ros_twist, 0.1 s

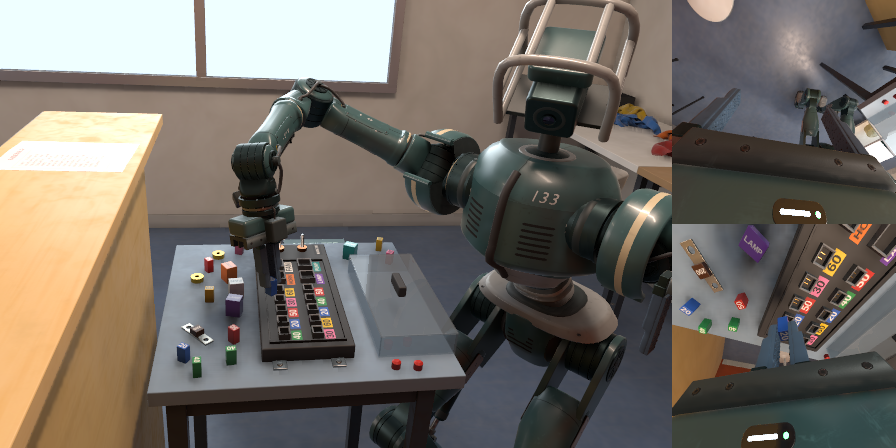R 495 -221 109, -3 20 -98, -100 -9 1, 13. L 392 408 261, 0 0 -100, 0 -100 0, 110. Base. Camera 1020 497 620, -62 -66 -41, -75 66 6

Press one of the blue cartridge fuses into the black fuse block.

right_twist: {linear: {x: -0.014, y: 0.053, z: -0.007}, angular: {x: -0.01, y: -0.01, z: -0.74}}
right_gripper: {position: 0.000}
left_twist: {linear: {x: 0.000, y: 0.000, z: 0.000}, angular: {x: 0.00, y: 0.00, z: 0.00}}
left_gripper: {position: 0.110}
cmd_vel: {linear: {x: 0.000, y: 0.000}, angular: {z: 0.00}}
